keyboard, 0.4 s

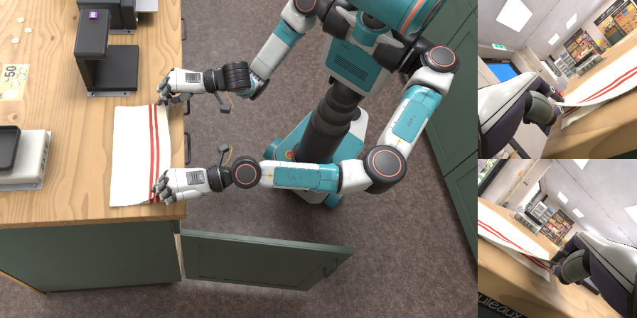R -134 878 669, -63 78 -5, -77 -63 -7, 0, tips 17 44 121, 22 57 121, 5 36 100, -9 29 92, -21 31 87. L -116 879 392, -63 76 -12, 75 64 16, 0, tips 18 -47 119, 22 -60 122, 5 -29 74, -8 -26 70, -18 -29 63. Camera 1769, 8 87 49, 100 -9 0

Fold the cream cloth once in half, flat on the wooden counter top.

R> d6 f8 e3 j5 L> d8 f7 k1 e1 j4
